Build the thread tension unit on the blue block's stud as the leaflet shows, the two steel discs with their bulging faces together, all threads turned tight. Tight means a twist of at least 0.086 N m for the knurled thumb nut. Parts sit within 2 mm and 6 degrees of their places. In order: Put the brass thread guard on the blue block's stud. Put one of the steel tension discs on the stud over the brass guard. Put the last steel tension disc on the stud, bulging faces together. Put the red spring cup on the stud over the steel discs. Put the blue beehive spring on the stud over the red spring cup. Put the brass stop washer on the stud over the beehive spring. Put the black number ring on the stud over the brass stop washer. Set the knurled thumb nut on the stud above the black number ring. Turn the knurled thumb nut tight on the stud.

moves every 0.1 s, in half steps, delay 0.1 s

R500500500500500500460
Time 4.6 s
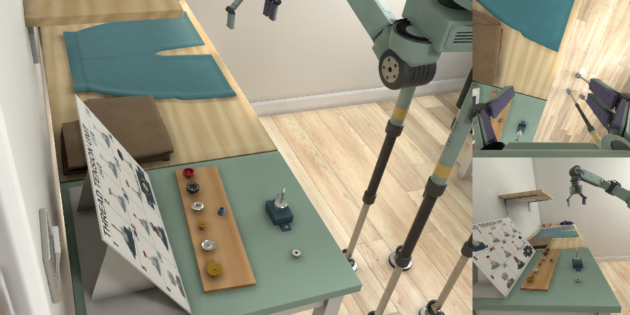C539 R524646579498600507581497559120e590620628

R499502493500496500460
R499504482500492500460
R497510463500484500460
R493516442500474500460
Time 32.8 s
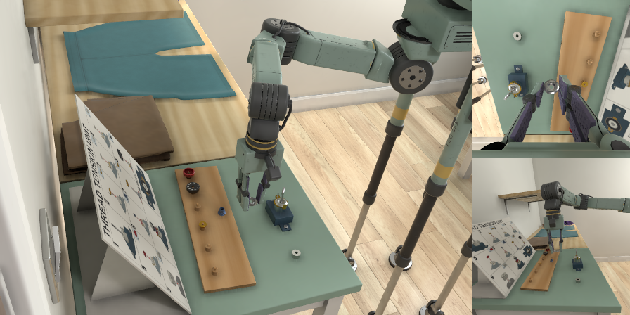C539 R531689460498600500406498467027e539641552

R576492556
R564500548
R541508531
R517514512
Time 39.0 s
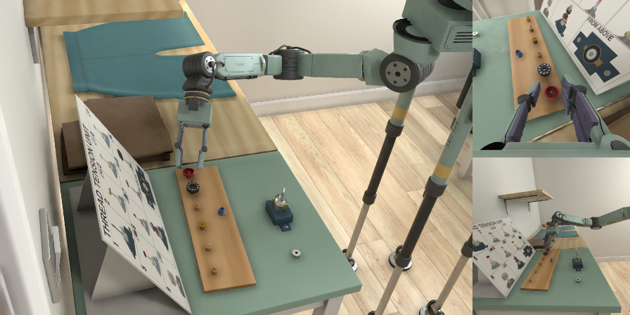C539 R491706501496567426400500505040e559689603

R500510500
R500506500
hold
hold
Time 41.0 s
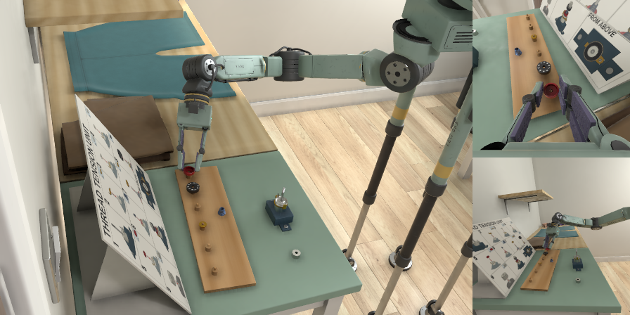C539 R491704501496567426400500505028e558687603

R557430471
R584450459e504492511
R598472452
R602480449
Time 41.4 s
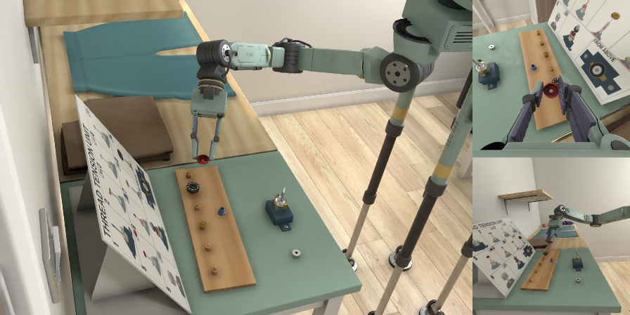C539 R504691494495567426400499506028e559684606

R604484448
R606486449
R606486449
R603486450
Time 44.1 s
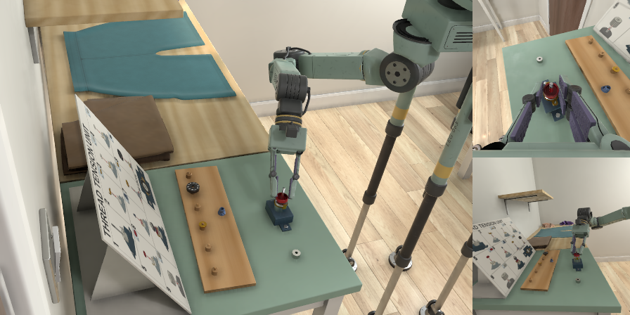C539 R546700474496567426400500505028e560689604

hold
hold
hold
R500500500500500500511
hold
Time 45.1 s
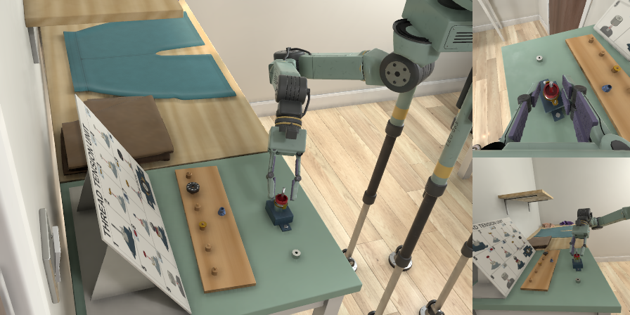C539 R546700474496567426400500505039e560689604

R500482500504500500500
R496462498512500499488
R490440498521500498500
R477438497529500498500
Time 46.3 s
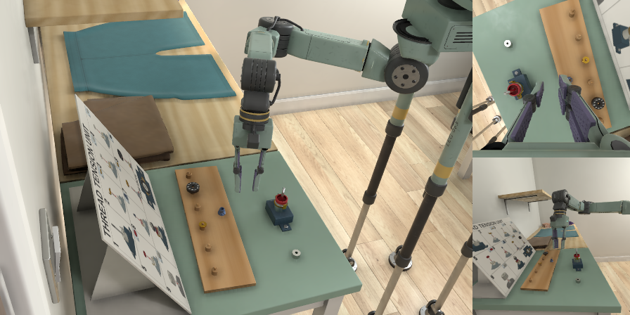C539 R520693470500598479400501505027e540651570

R444550493535500500500
R460552496529500500500
R482540496517500501500
R494524499508502501500
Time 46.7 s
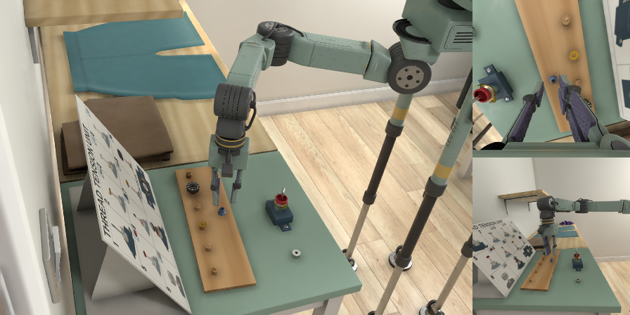C539 R512702469501600498400501505027e538649556

R498514499
R498508499
hold
hold
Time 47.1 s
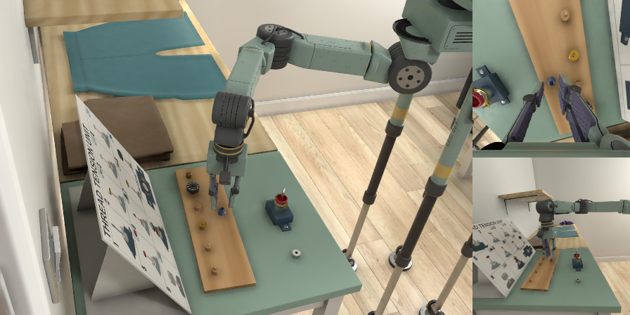C539 R512704469500600500400500506027e538650555

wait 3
R500512500
R500522500
R500526500
R500520500
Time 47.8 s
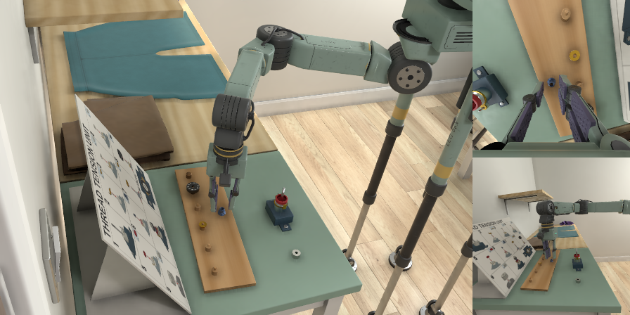C539 R512707469500600500400500506027e538652555

R500514500
R500508500
hold
hold
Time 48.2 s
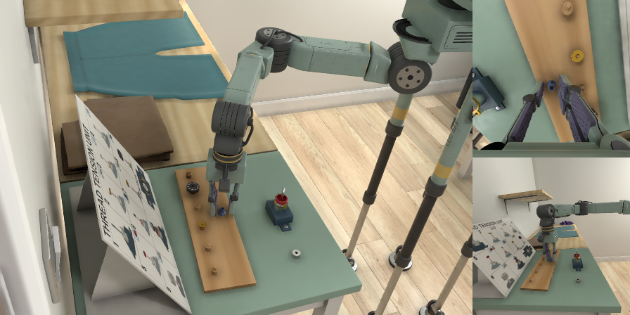C539 R512710469500600500400500506027e538653556

R500500500502500501484
hold
R500502500
hold
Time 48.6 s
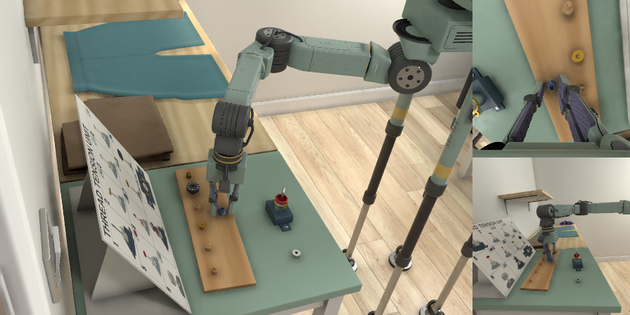C539 R512710469500600500400500506018e538652555

hold
hold
R500500500500500500497
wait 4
R500488500500498500500
R502470501500494500500
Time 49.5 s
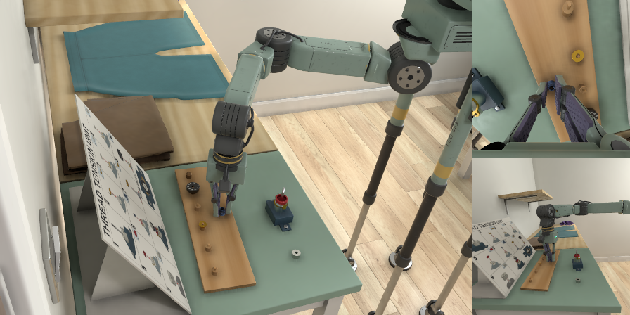C539 R512710469500600500400500506013e538652555

R511442500500490500500e502478501
R523420502500484500500e503468503
R550418505500478500500
R577428508500474500500
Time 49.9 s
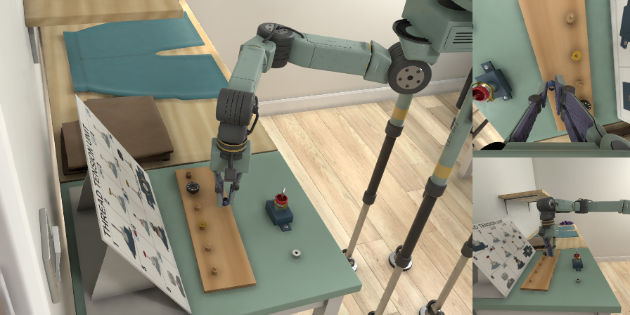C539 R515697469500600500400500497013e539646557

R599450509501472498500
R609464507501472498500
R606476508501474498500e506472516
R597484508501476498500e509460515
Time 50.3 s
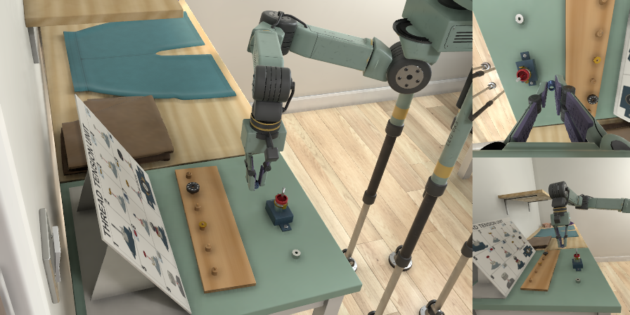C539 R535687471499600500402499478013e540641561

R563500506501484498500
R530514502501492498500
R509518500501496498500
R503512499
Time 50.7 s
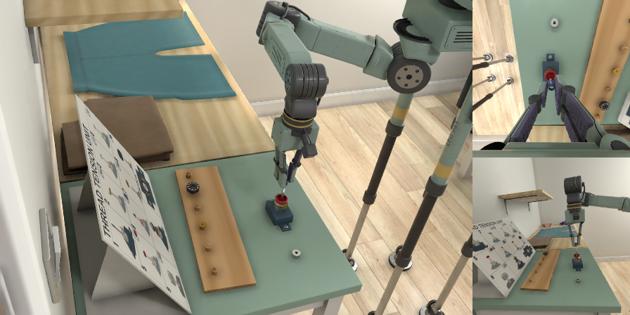C539 R546687472499600500405500468013e540638562

hold
hold
hold
hold
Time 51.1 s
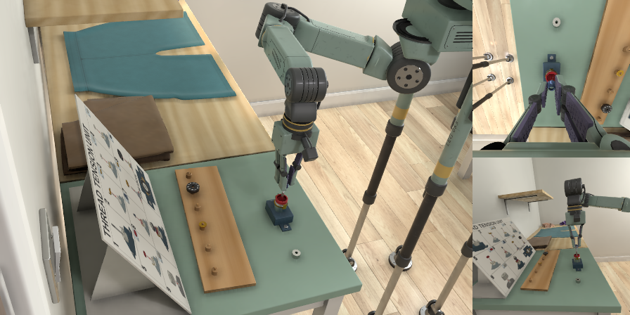C539 R546688472500600500405500468013e540638562

hold
R500508500
R500514500
R500520500
R500522500
R500524500
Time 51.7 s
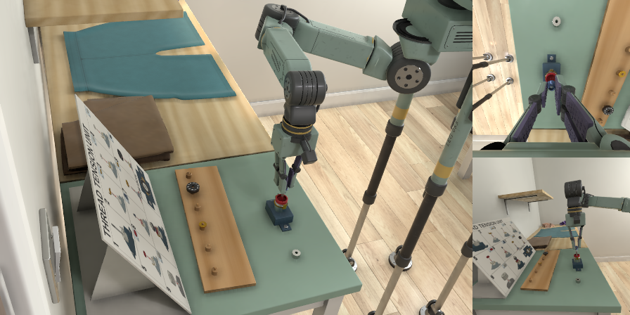C539 R546691472500600500405500468013e540640562

R500524500
R500524500
R500524500
R500520500
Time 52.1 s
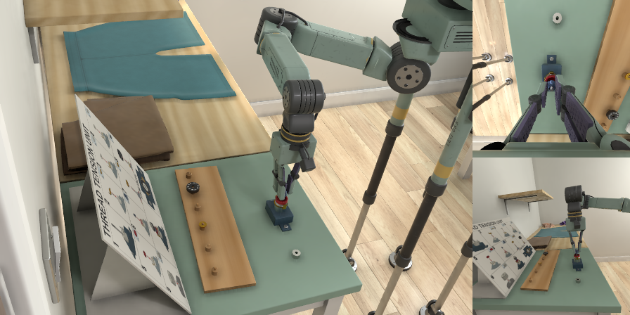C539 R546696472500600500405500468013e539642562

R500514500
R500508500
hold
R500502500
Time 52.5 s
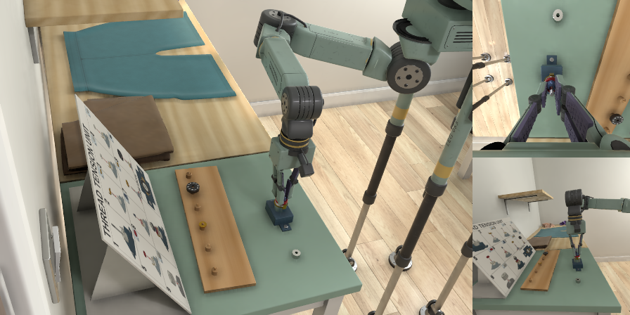C539 R546699472500600500405500468013e539643562

hold
hold
R500500500500500500512
hold
hold
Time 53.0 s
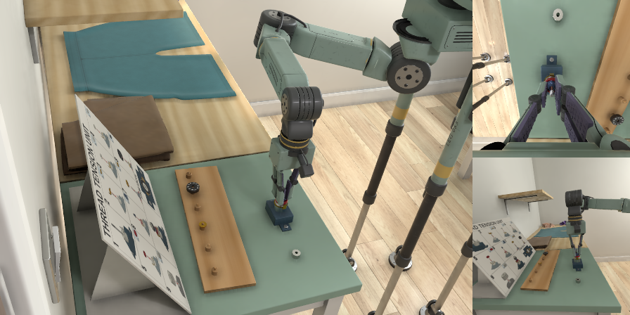C539 R546699472500600500405500468015e539643562

hold
hold
hold
R500494500
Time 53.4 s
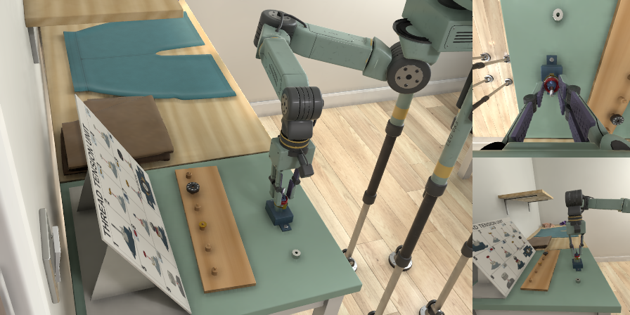C539 R546699472500600500405500468025e539643562

R500484500
R496464498
R491442496
R469442491
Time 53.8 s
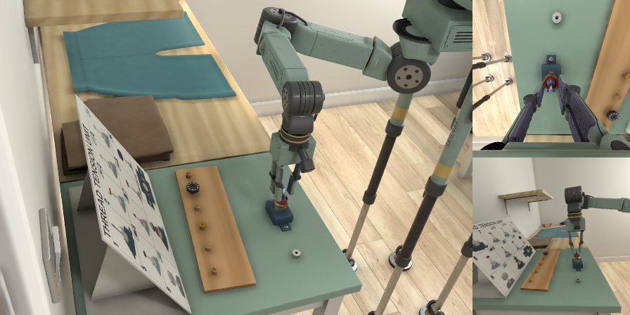C539 R545693472500600500405500468025e540640561

R439460479
R415492471
R405514467
R404526466
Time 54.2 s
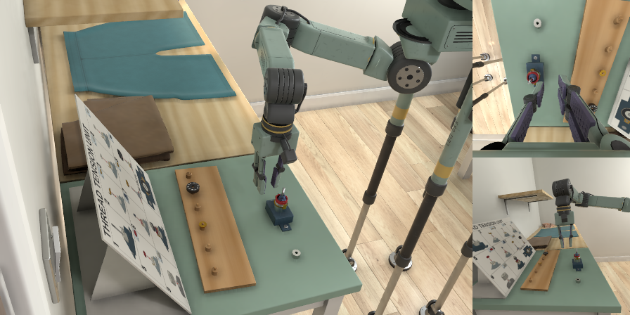C539 R530689466501600500405501468025e540639555

R405530467
R405530467
R401532467
R415538471
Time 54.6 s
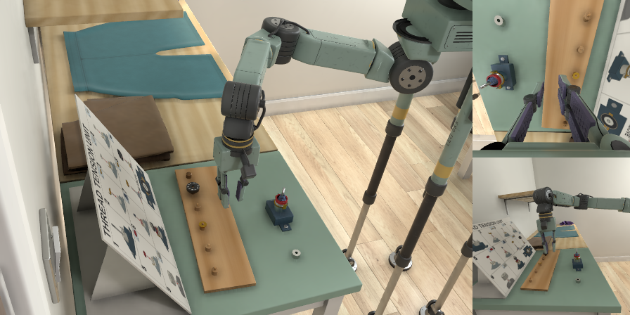C539 R511694459501600501405501468025e540643544

R432550476
R458548486
R479538493
R495522498
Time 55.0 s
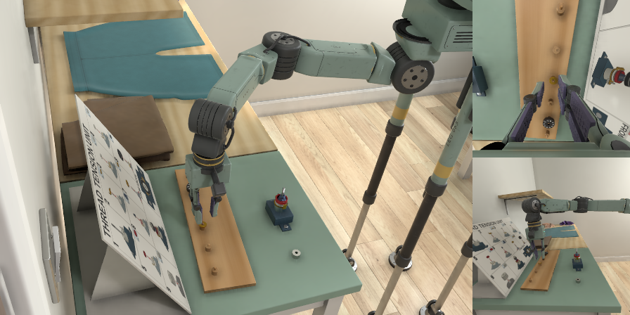C539 R501703456501600501405501468025e540647537

R500512500
R500508500
hold
hold
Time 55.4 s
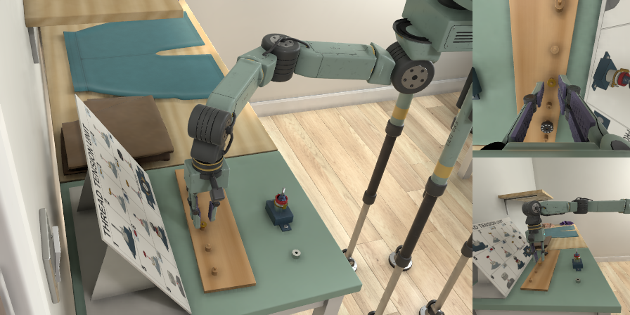C539 R501705456500600500405500468025e540648537

hold
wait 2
R500508500
R500516500
R500520500
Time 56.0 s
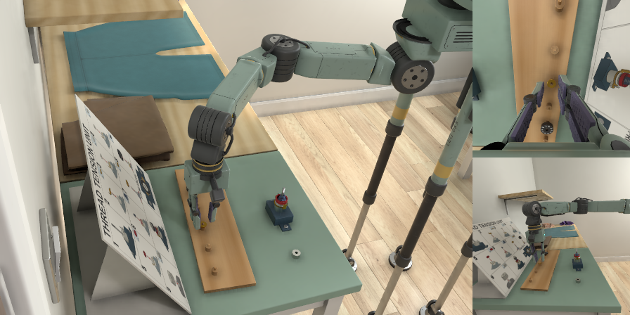C539 R501706456500600500405500468025e540649537

R500516500
R500510500
R500506500
hold
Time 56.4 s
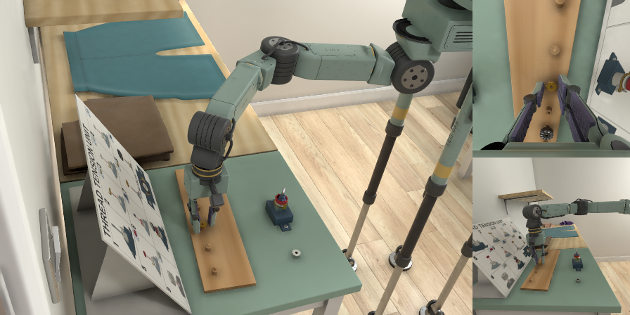C539 R501709456500600500405500468025e540650537

hold
R502500501500500500486
hold
hold
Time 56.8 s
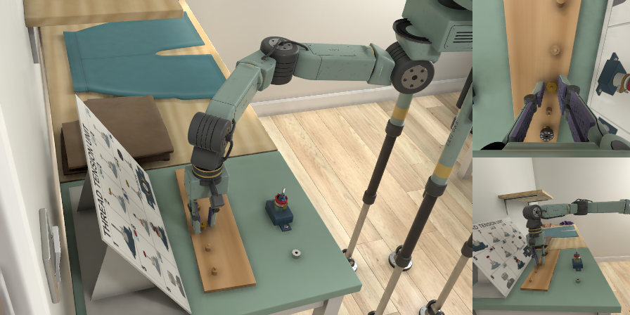C539 R501709456500600500405500468019e540650538

hold
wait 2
R500500500500500500493
R500500500500500500504
hold
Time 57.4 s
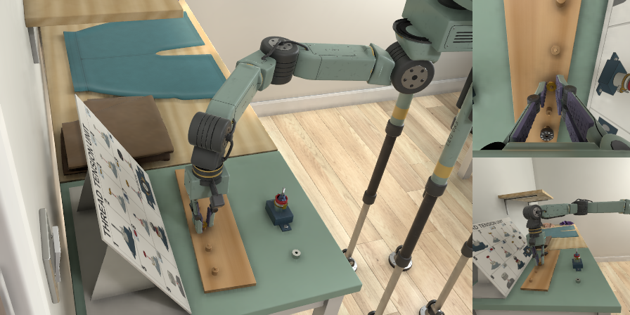C539 R501709456500600500405500468016e540650538

hold
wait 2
R500488500
R502470501
R511442505
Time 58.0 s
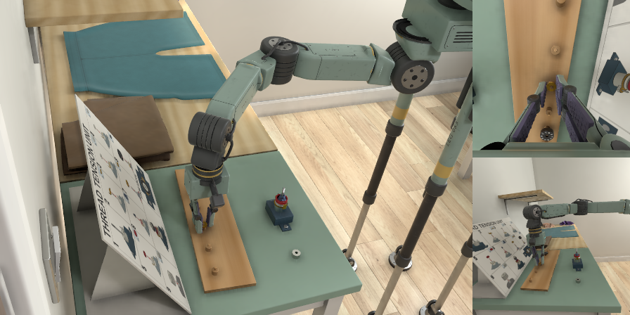C539 R501708456500600500405500468016e540649538

R526426510
R555432520
R584446528
R600464536e498484565
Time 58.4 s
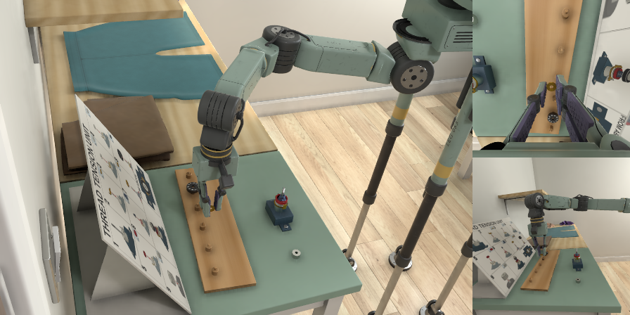C539 R509695459499600500405499468016e540642545

R608474537
R608482537
R610484538
R605488536
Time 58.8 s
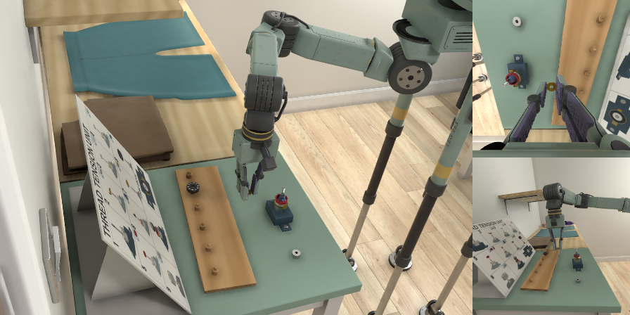C539 R530689467499600500405499468016e540639557

R587492530
R557506519
R527516508
R508516501
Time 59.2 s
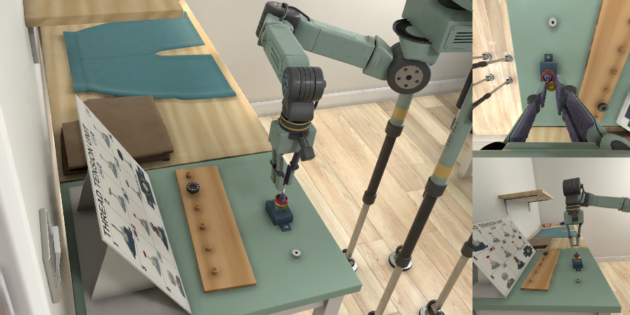C539 R546689472499600500405499468016e540638562

R502510501
hold
R500502500500498500500
hold
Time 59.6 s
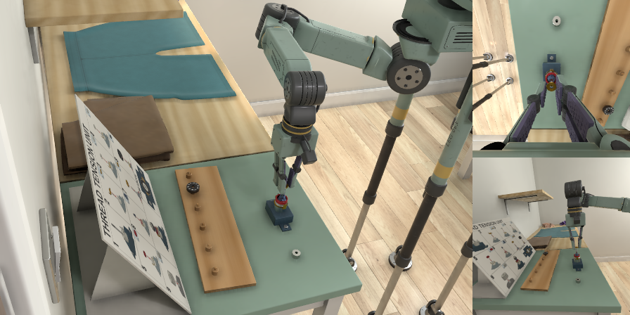C539 R546690472500600500405500468016e540639562

hold
hold
R500506500
R500512500
R500520500
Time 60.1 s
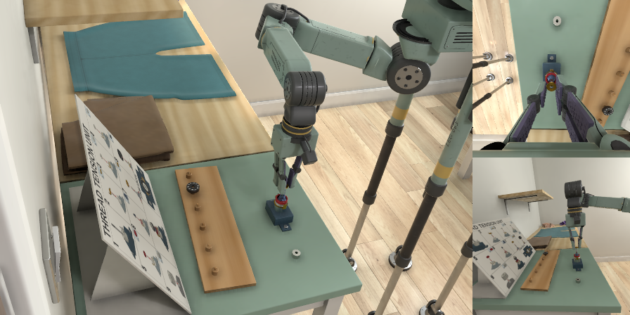C539 R546691472500600500406500467016e540639562

R500526500
R500526500
R500520500
R500512500
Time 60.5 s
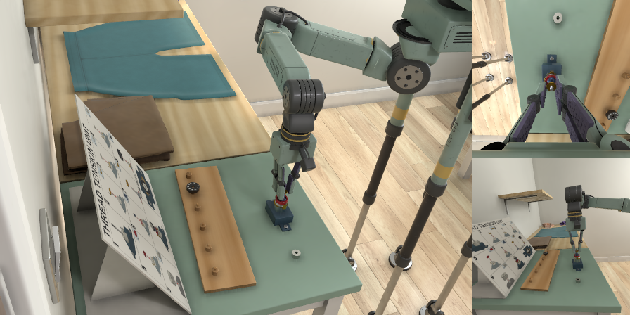C539 R546696472500600500406500467016e540642562

R500508500
hold
hold
hold
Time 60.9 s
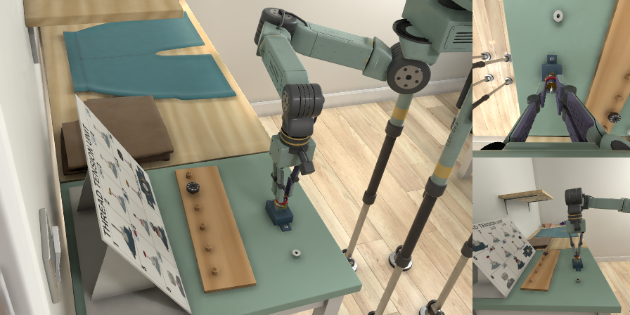C539 R546698472500600500406500467016e540642562

R500500500500500500511
hold
hold
hold
hold
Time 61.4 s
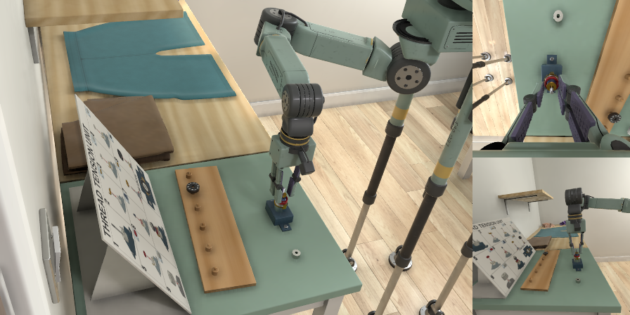C539 R546698472500600500406500467027e540642562

hold
R500494500498502499515
R500482500495502498500
R494466504488504497500
R482452507482506496500
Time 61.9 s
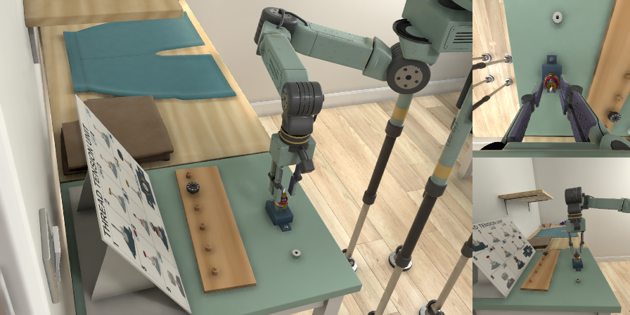C539 R546695472501600498405500468038e540642564

R461458513473508497500
R437478518468508494500
R421500524466510493500
R412508525464512493500
